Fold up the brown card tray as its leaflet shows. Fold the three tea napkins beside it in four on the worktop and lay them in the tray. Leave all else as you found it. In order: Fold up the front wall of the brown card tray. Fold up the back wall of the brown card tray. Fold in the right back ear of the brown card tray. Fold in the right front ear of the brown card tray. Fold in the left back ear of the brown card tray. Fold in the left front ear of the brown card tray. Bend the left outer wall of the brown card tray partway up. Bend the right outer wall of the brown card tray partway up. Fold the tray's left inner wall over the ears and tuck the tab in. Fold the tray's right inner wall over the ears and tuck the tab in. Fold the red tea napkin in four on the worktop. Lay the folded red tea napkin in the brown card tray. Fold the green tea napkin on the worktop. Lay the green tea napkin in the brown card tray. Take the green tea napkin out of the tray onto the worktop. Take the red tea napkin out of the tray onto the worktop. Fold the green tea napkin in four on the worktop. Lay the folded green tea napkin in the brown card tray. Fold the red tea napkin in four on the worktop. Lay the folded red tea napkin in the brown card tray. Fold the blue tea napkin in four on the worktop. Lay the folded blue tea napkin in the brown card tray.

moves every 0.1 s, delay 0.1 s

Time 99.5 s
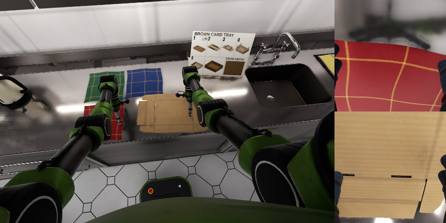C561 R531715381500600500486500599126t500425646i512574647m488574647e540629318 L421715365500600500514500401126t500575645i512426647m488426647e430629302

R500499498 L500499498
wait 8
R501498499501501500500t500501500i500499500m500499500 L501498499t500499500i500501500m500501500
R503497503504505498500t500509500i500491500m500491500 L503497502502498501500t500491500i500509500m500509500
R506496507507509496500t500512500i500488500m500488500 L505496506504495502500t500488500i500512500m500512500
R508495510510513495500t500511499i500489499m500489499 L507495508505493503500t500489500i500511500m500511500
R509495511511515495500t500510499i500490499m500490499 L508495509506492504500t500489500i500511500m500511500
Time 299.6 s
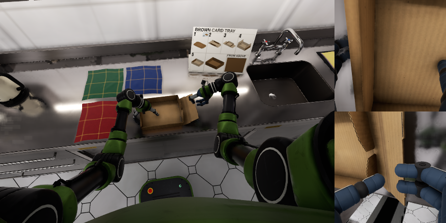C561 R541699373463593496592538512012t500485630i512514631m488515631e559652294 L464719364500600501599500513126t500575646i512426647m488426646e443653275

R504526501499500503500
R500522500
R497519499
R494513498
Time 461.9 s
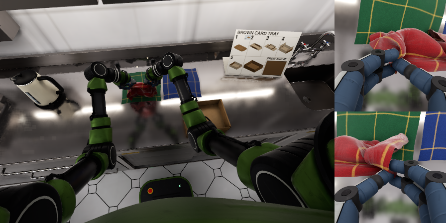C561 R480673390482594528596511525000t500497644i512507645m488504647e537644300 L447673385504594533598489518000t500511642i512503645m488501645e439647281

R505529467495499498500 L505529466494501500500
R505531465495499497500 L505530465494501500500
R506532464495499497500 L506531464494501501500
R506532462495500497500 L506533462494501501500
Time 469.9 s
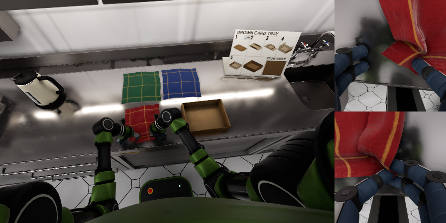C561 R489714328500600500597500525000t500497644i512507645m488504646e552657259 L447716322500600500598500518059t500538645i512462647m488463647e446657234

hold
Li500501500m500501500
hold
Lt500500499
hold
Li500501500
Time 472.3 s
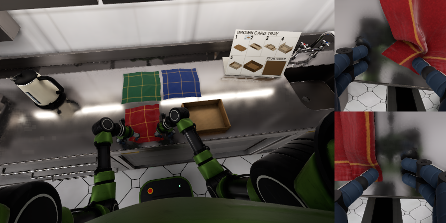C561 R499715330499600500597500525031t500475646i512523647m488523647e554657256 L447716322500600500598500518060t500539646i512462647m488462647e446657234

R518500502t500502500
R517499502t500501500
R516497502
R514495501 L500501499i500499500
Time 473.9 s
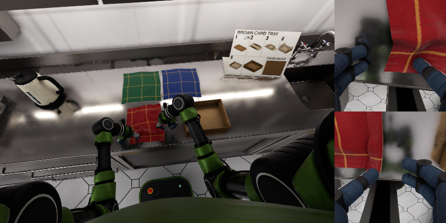C561 R501695335500600500597500525030t500476646i512523647m488523647e552657261 L447716322500600500598500518061t500539646i512461647m488462647e446657234

hold
Lt500499500
Lm500499500
R498500502500501500500
R494500506
R489501510500502500500
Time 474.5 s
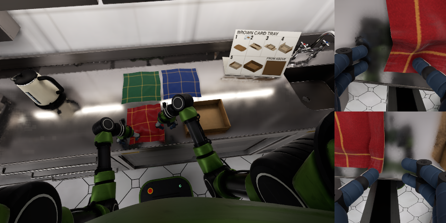C561 R501695335500600500597500525030t500476646i512523647m488523647e552657261 L447716322499600500598500518060t500539646i512462646m488462647e446657234

R486502513500502499500
R484505515500503499500
R483506516500503500500
R482509517500503500500
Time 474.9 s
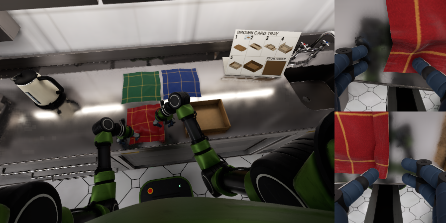C561 R497696339500600500597500522030t500476646i512523647m488523647e550657266 L447716322500600500598500518060t500539646i512462646m488462647e446657234

R482511518500504500500
R481513518
R481515518501503500500
R482516517501503500500
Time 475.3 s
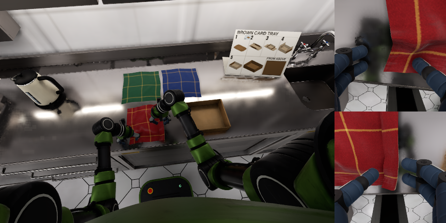C561 R492699344501600499598499519030t500476646i512523647m488523647e546656271 L447716322500600500598500518060t500539646i512462646m488462647e446657234

R484518516501503500500
R486520514
R488522512500502500500
R491522508
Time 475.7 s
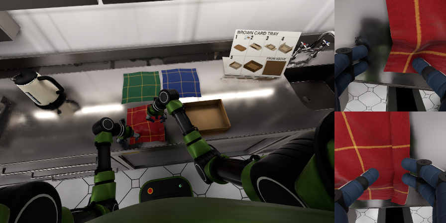C561 R486704350501600500599499516030t500476646i512523647m488523647e543654276 L447716322500600500598500518060t500539646i512462646m488462647e446657234

R494521505
R497519502
R499518500
R500514499
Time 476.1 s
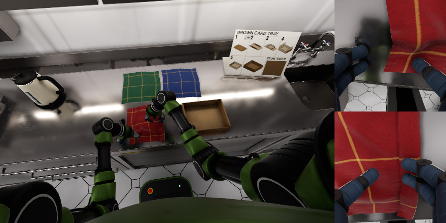C561 R484711352501600500599499515030t500476646i512523647m488523647e542653279 L447716322500600500598500518060t500539646i512462646m488462647e446657234

hold
hold
hold
hold
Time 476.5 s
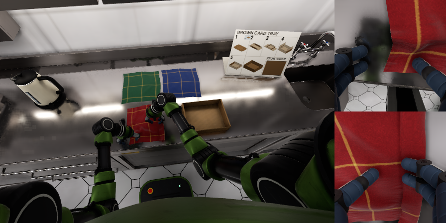C561 R484715352501600500599499515030t500476646i512523647m488523647e542653279 L447716322500600500598500518060t500539646i512462646m488462647e446657234

hold
R500500499
R500501499
R500502499
hold
R500502500
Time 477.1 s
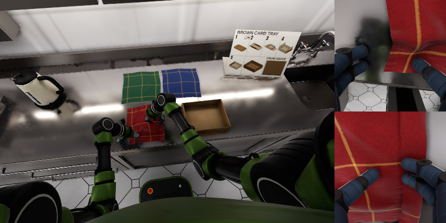C561 R484715352501600500599499515030t500476646i512523647m488523647e542653279 L447716322500600500598500518060t500539646i512462646m488462647e446657234

Lt500500499
hold
R501501499 Lt500501500
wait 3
Rt500492500i500508500m500509500 Lt500499500
R501501499t500484500i500519500m500519500
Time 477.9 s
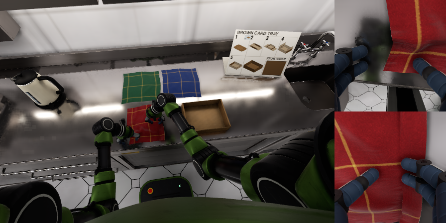C561 R484716352501600500599499515030t500476646i512523646m488523646e542653279 L447716322499600500598501518060t500540645i512462646m488462646e446657234

R502501499t500477500i500531499m500531499 Lm500498500
R504501499t500467499i500539497m500539497
R504501500t500467497i500536495m500535495 Lm500498501
R505500500t500475496i500511499m500510499 Lt500500501
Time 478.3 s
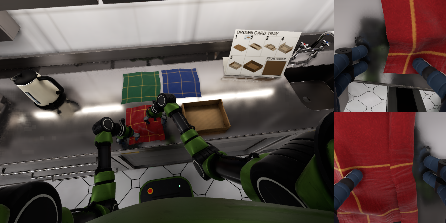C561 R484716352501600500599499515094t500447646i512558646m488558646e542653279 L447716322499600500598500518060t500539645i512462646m488462646e446657234

R504500500t500488497i500495501m500495501
R505500500t500504501i500490503m500490503
R505501500t500510503i500493502
R505501500t500510503 L500501499
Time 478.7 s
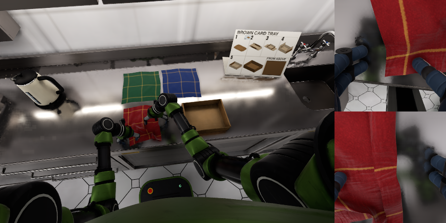C561 R486716352501600500599499515109t500434644i512560646m488559646e542654279 L447716322500600500598500518060t500539646i512462646m488462647e446657234

R505501500
R505502499t500504501i500499500m500499500
R505501499t500504501i500497501m500497501
R506501499t500509501i500494501m500494501 Lt500500499
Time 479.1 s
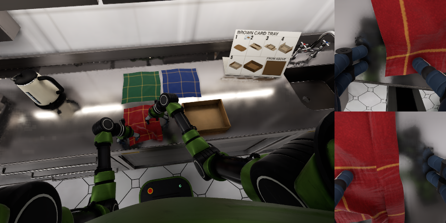C561 R487716353501600500599499515100t500440645i512557647m488557647e543654278 L447716322500600500598500518060t500539646i512462646m488462647e446657234

R506501500t500512501i500491501m500491501
R506502500t500509500i500493500m500493500
R505502499t500505500
R505501499i500496500m500496500 Lm500497500
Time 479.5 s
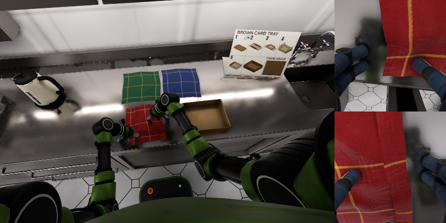C561 R488716353501600500599499515084t500450646i512550647m488550647e543654278 L447716322499600500598501518060t500539645i512462646m488462647e446657234

R505501499i500497500m500497500
R505501499
R505501500
R506501500 L501501499
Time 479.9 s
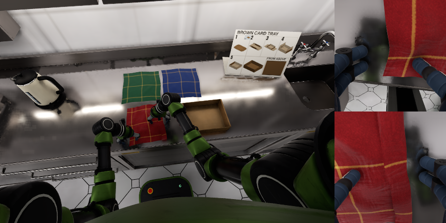C561 R490716353501600500599499515080t500450646i512547647m488547647e544654278 L447716322499600500598501518060t500539645i512462646m488462646e446657234

R506501500
R506501500t500501500
R505501500
R504501500
